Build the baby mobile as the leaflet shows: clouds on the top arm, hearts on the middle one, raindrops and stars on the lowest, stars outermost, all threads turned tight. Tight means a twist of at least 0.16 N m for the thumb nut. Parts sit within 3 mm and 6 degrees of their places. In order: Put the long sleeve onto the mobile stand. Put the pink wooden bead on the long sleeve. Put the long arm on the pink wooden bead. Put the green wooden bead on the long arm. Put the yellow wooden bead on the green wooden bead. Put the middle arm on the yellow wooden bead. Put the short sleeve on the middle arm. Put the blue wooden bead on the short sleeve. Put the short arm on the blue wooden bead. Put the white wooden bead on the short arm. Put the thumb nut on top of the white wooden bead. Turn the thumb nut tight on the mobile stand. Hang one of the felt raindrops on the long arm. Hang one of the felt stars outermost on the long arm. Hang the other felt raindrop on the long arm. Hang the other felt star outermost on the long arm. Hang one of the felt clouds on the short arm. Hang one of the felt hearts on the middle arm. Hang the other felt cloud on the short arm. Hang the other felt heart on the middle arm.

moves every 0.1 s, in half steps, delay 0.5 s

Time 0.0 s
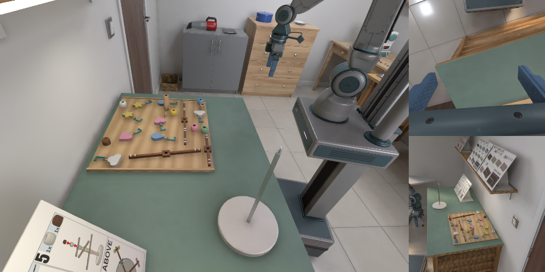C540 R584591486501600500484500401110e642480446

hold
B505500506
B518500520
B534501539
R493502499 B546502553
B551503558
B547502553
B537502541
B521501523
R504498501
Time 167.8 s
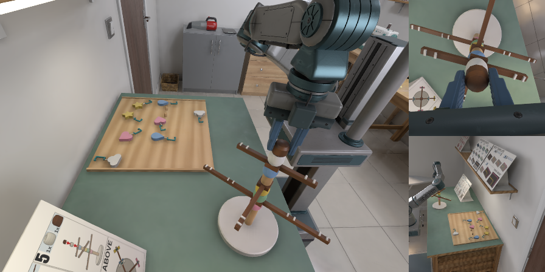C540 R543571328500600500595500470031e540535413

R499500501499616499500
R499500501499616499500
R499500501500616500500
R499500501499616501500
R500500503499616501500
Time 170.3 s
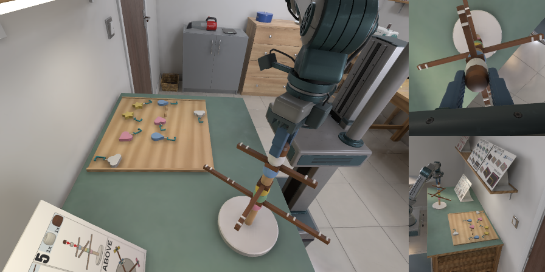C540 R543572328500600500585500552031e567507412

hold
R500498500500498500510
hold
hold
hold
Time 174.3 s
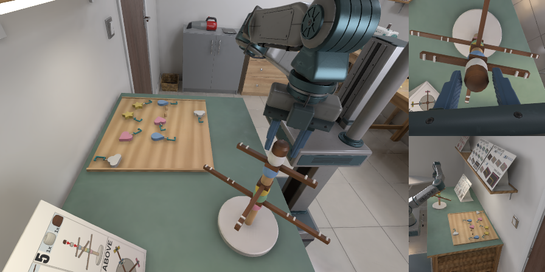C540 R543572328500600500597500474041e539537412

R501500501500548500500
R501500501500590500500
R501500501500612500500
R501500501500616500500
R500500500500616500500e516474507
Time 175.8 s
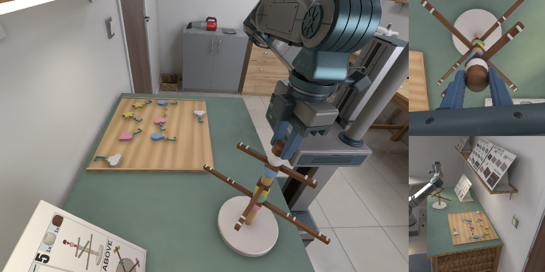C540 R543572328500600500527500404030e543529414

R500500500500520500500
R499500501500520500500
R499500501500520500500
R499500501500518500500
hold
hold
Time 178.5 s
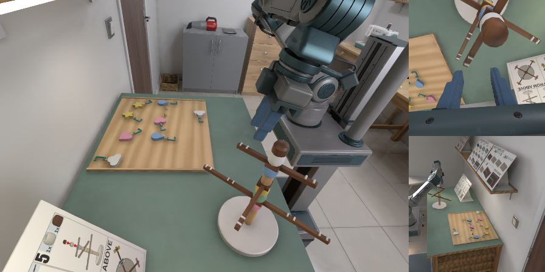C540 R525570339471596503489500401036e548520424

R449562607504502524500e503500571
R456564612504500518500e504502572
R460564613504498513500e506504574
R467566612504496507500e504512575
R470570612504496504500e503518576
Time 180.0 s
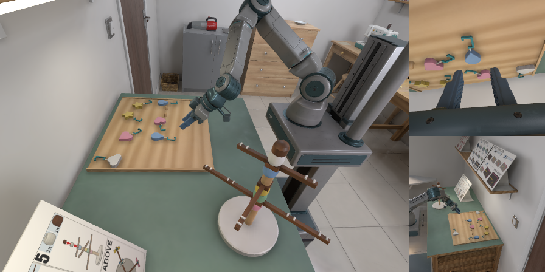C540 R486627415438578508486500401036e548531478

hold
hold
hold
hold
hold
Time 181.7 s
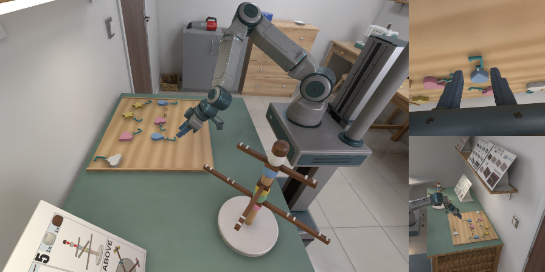C540 R483638417439579508487500401036e543539479

hold
hold
R501500499500498500464
hold
hold
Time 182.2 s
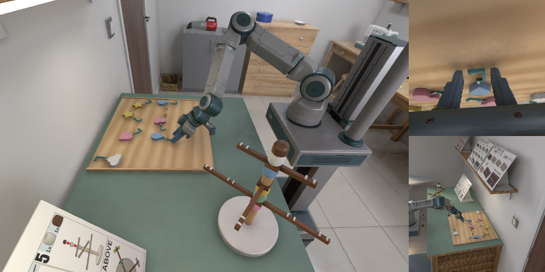C540 R477647418439579506490500401036e539548480

hold
hold
hold
R500482500
R501462499499502499500
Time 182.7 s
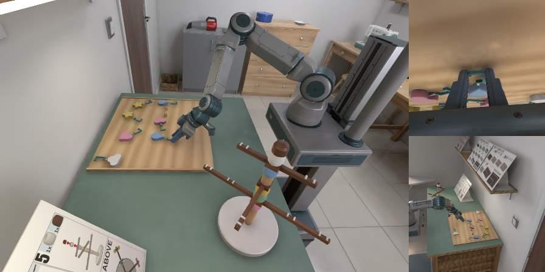C540 R476647418439579505491500400022e539547480

R504432493494502492500e527448501
R507412482489504480500e535442504
R514412460479510462500e523480520
R524424439469514446500e500524525
R533436419462516434500e477544506
R541440402460518424500e459554476
R548448384463520418500e443566446
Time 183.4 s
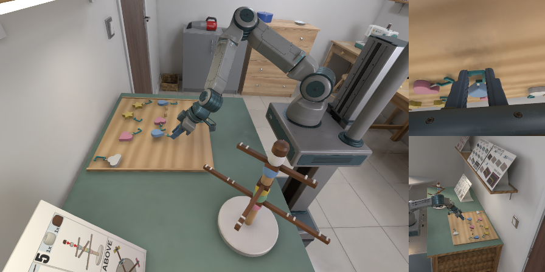C540 R477637417442581504489497401022e544538480

R548456376466520415500e436582428
R550466371470520414500e435598412
R551474370475518412500e442598397
R550488380480514421500
R548502393484510434500
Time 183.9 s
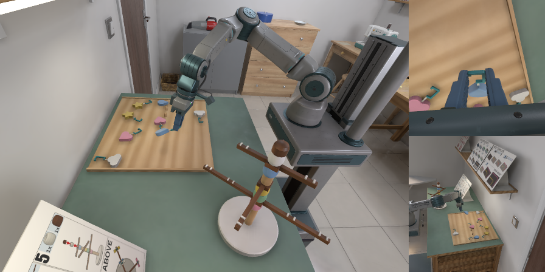C540 R485618398493598481468480407022e538548478

R542514424490506456500
R531522455496504479500e492552475
R518518482499502493500e496538493
Re500522503
hold
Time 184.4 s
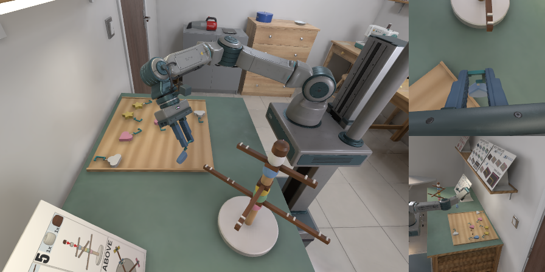C540 R496610368550575458444492418022e526567458

hold
hold
hold
R510498493
R523498483500498500500
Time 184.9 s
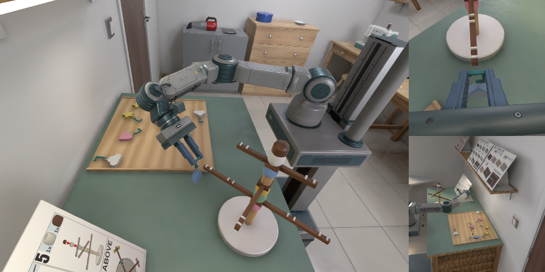C540 R503614356563561453440500420022e523579450

R537500472
R548500466
R554500463
R555498462
R557500460
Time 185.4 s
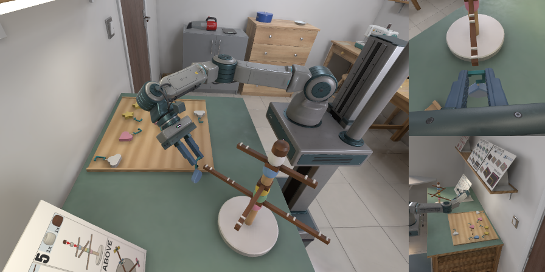C540 R504614356563561453440500420022e523579450

R554500460
R542500469
R530498479
R516498490
hold
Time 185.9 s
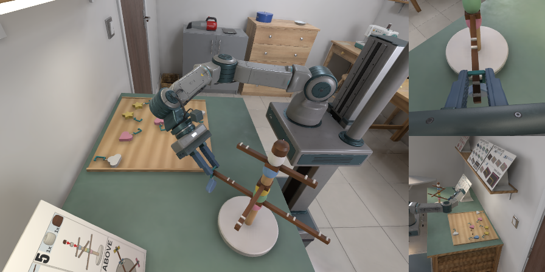C540 R517614346564562453441500419022e523578449

hold
hold
R501504501
R501510501
R500512503
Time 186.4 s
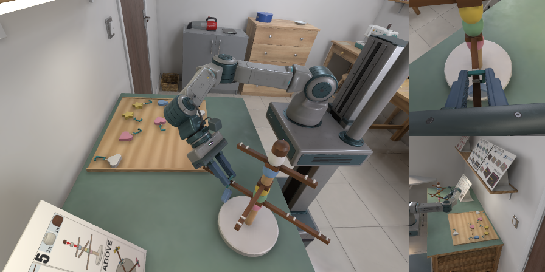C540 R526613340564562453441500419022e523578448

R500510503
hold
R501502501500500500514
R500500500
hold
hold
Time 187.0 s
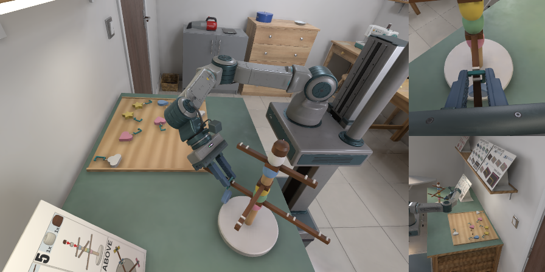C540 R526616340564561453441500419022e523579448

hold
hold
R490488507
R479474516
R463460531503500506500
R448458547507500513500
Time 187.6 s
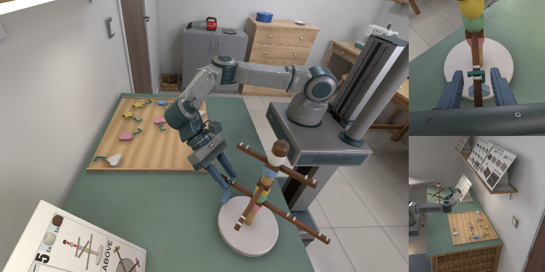C540 R526616340564561453441500419036e523579448

R432472565517498528500
R419492583528498542500
R408502595534498554500
R397504603537496557500
R390506605535496555500
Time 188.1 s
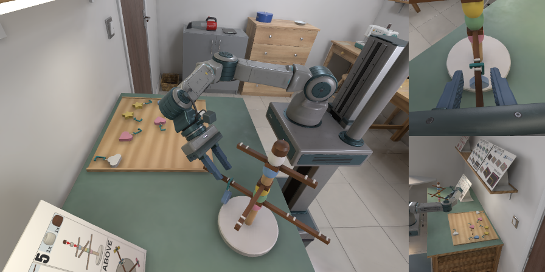C540 R519609347561565455441499419036e524573451

R387510596534498551500
R394520583525498540500
R402530572517498528500
R408538583516498530500
R415538602521498535500
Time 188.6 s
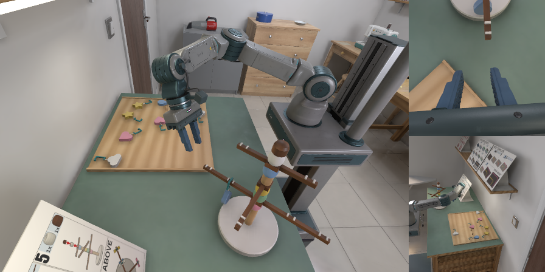C540 R494609372525595480444497417036e529554456

R421534616524496541500
R425534620527496544500
R428530626528496545500
R433528626528496545500e521486544
R433526626530496544500e520494542
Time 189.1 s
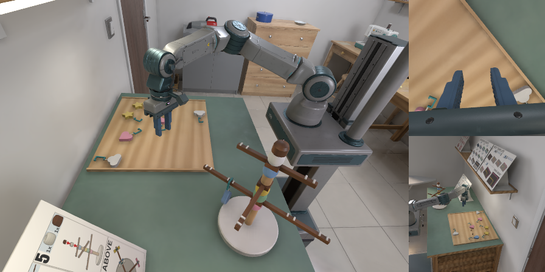C540 R470615392497600497446496416036e530551458

R438530622528496542500e513502535
R448544600524498535500e503518525
R458558574518498527500
R473558541510498516500
R489544517
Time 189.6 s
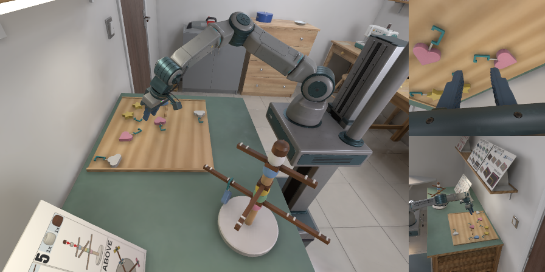C540 R451623425459589520450497413036e535546470

R497526503
hold
R500502500
hold
hold
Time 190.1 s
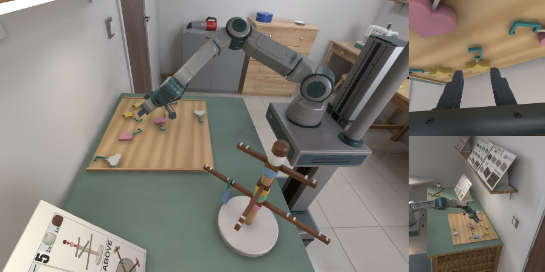C540 R440636445439572533452500412036e535552476

hold
R494510503
R486522508
R476536513
R473542516501498501500
R479536513e490538501
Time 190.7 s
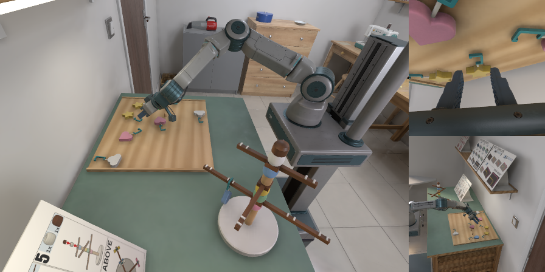C540 R440637445439572533452500412036e535553476

R486524508e494528503
R493512504
hold
hold
R501500501500500500464
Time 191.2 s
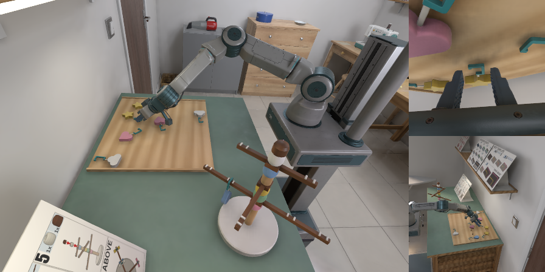C540 R434646448439572533453500412036e532561475

hold
hold
hold
hold
hold
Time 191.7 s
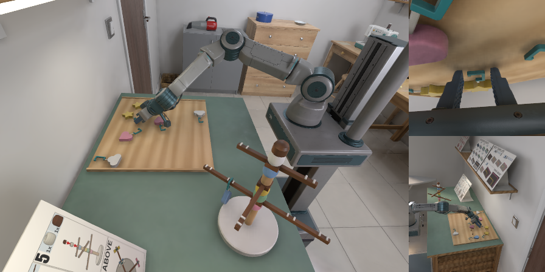C540 R433648449438572533453500412036e532563475

R501482499499500499500
R503460494497500497500
R514432480494500492500
R528416460489502483500e516446499
R551416432479502470500e514452497
R569430408472502458500e508466492
R579442393468504450500e501480482
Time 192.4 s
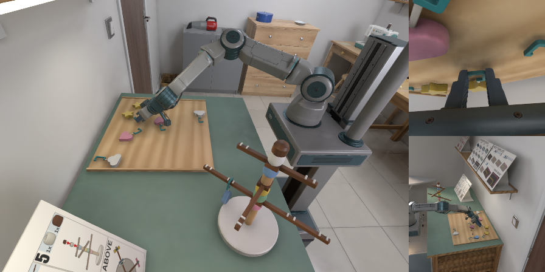C540 R434644449439573532453500412022e533560475

R584448386466504449500e493492473
R586452383466504449500e487504470
R591456381468504448500
R591462378466504446500
R592468377466502446500
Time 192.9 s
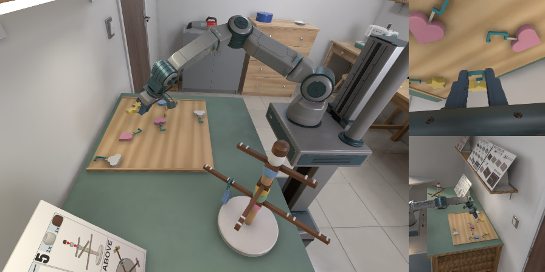C540 R448624430464592517451496413022e535549473

R592474377468502445500
R593478376469504446500
R592486374469504446500
R592494377470504448500
R586506388473502453500
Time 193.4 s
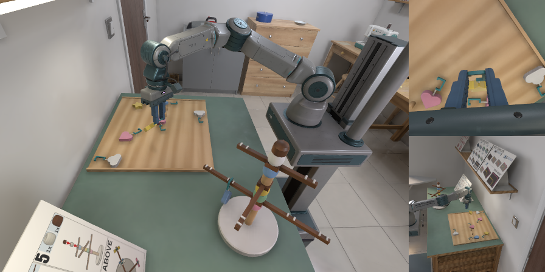C540 R471612398509599487445494416022e531552464

R578516402479502462500
R558524434487502476500
R537526463
R516516487497502497500
hold
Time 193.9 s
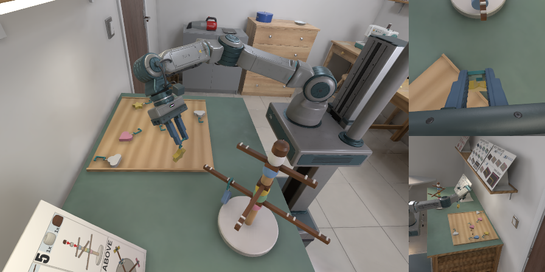C540 R495609366550578463442499419022e525565452

R499500501500500500500
R500500500
R501500499
R507500496
R514502492
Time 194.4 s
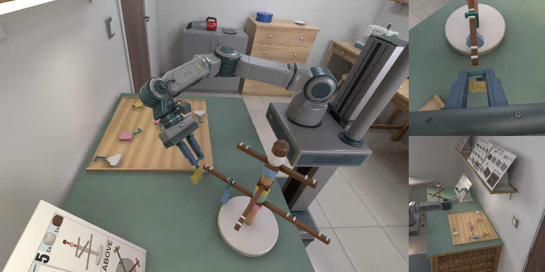C540 R503614356558569457441500420022e524572450

R525502483
R531500477
R528500480
R520500486
hold
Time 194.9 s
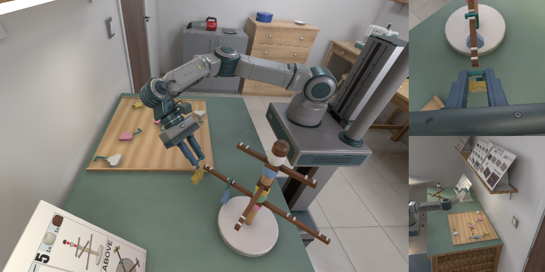C540 R505614355558570458441500419022e524571450

R503498500
hold
hold
R500504500
R501508501
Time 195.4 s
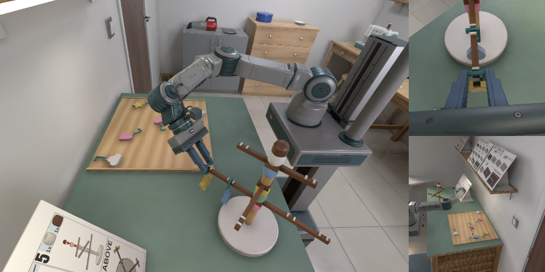C540 R511614351558570458441500419022e524571450

R501512501
R501510501
R501506501
R501502501500498500514
hold
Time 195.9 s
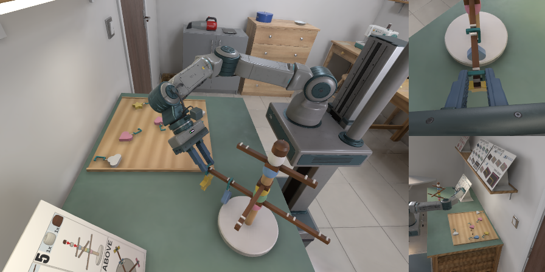C540 R511614351558570458441500419022e524571450

hold
hold
hold
hold
R490486507
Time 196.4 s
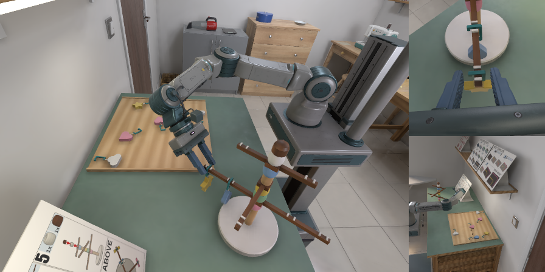C540 R511616352558570458442500419036e524572450

R482472516500502500500
R472458531504506501500
R466454551510512501500
R467468581523526506500
R472490610534542509500
R476500632538552510500
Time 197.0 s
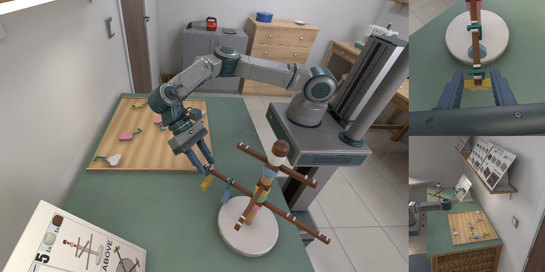C540 R510614352558569458441500419036e524572450

R476500637537558511500
R476500637534564514500
R474500639530566516500
R473502640525566514500
R473504640521568516500
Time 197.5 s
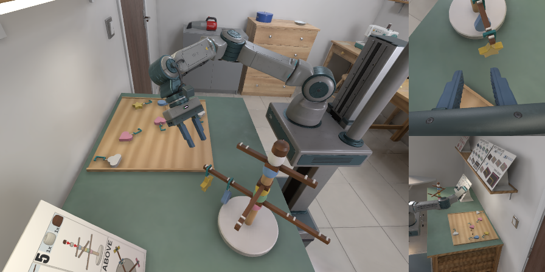C540 R501607377542582460420512441036e531556469

R474506639516570518500
R476508640511570520500
R473510640504572521500
R472514639500572523500
R473520637494572525500
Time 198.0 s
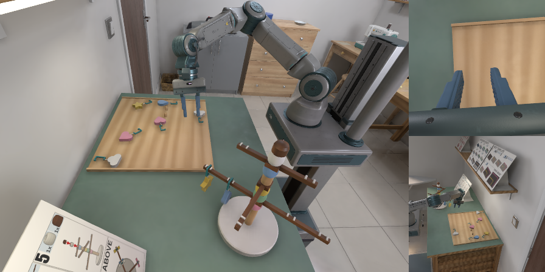C540 R495608414508595468400509502036e553534491

R474524636490570527500
R476530634484568527500
R474536633479566530500
R476546623476562530500
R479552609475556528500
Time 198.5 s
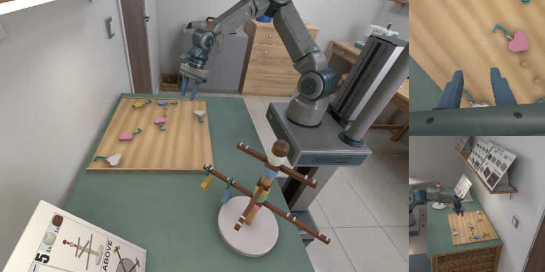C540 R488612451470593479424490564036e577520500

R479562583479542524500e438498452
R480570559484528518500e432526474
R484566535493516510500e441534489
R489550511499506504500e455528491
R493526499e473516493
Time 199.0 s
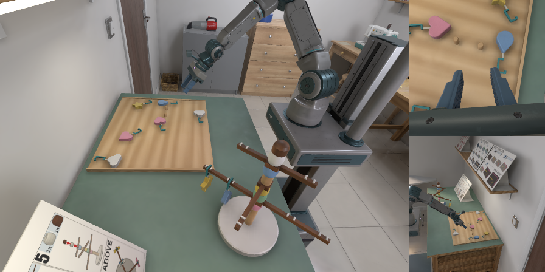C540 R482623484439578489475494597036e580515496

Re487506496
R500502500
hold
hold
hold
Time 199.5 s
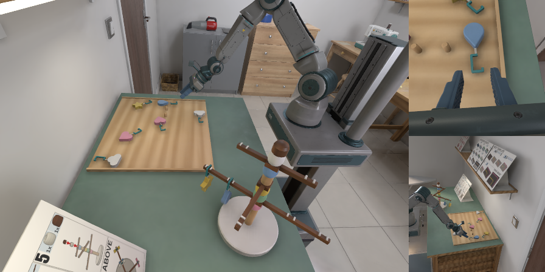C540 R479637493431572492489500599036e568521493

R490510499500498500500
R482522499
R473536496500496500500
R469542497500496500500
R475536497
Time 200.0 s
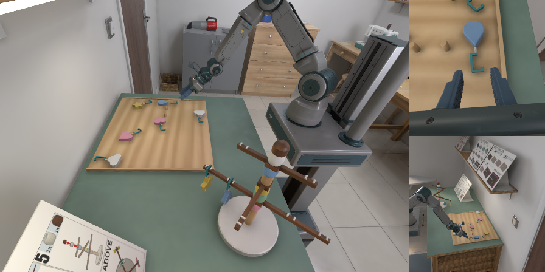C540 R479638493431572493489500599036e567521493

R483524497
R493510499
hold
R500500500
R500500500500500500464
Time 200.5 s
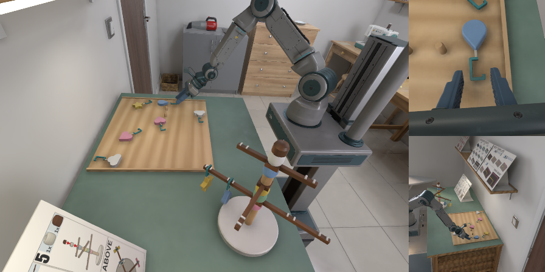C540 R472646492431572491487500599036e561530495

hold
hold
hold
hold
hold
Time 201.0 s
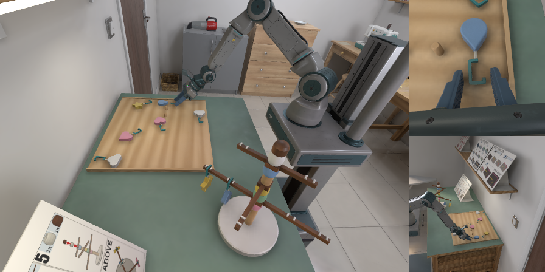C540 R471648492431572491487500599034e559531495

R501484499
R504466493501498499500
R517446477507494496500
R530436459514488494500
R550448431523480489500
R567472405528472486500
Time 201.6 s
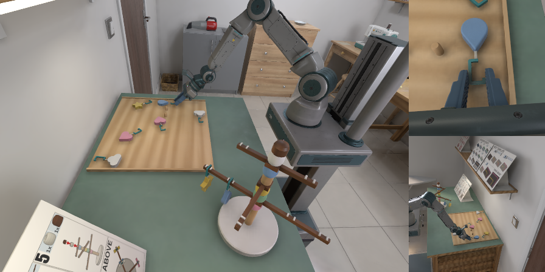C540 R471647492431572491487500599022e560530494

R575486394533468484500
R578488391533466482500
R581488391533464482500
R581490391530464482500
R578490394528466483500
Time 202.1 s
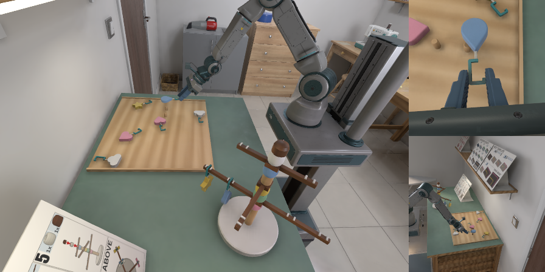C540 R482634478438578493472486595022e564513477

R578488400527466484500
R574486407523466486500
R569484411521468487500
R567484417520470489500
R567482417518470490500
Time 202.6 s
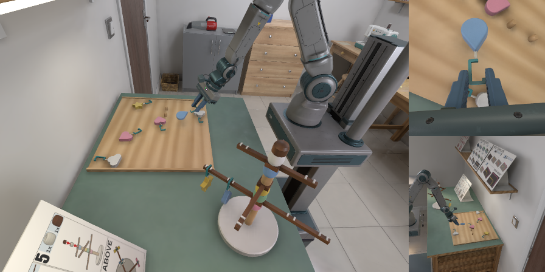C540 R500631452451587498443470577022e568502449

R567482419518470490500
R571478415518468490500e568484477
R579474407521464490500e569482499
R585468404523462492500
R589468402521462493500
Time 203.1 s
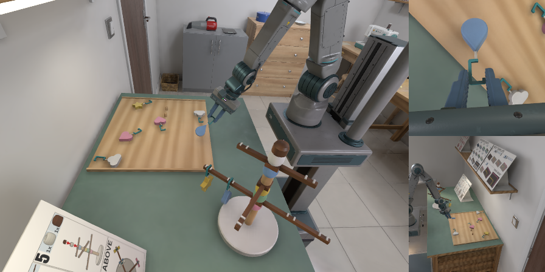C540 R521626426462592504419464546022e586494423

R588464404521464493500
R588462407523464494500
R589458408521462496500
R589456408521462499500
R586458408521464499500
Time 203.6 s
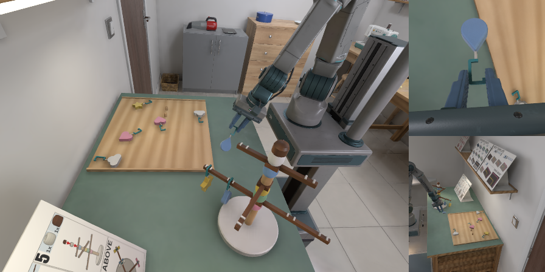C540 R542618402466593510407465510022e603490421

R584460405524466499500
R582466401525466500500
R579472398527466501500
R574482393527468501500e517526412
R567490388527470501500
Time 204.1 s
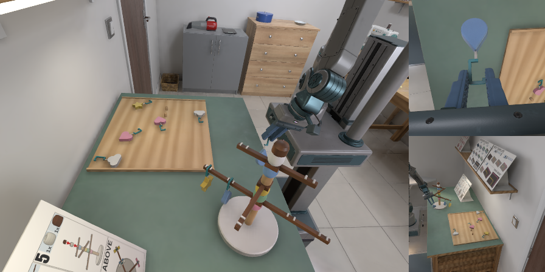C540 R564607378463591518409469471022e612489422

R559500384528472503500
R551508384530474504500
R541520383528476506500
R533530380528480506500e524594380
R520538387525484506500
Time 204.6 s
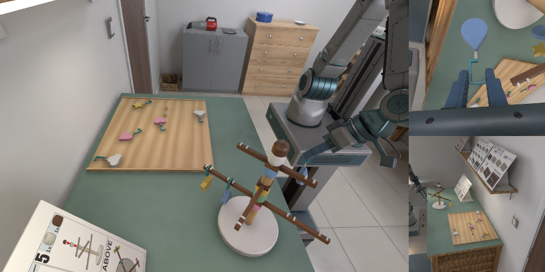C540 R584600349455585528423479439022e615495402

R504542397521486507500
R473538411514492506500
R446534421507496504500
R439524442
R452514463
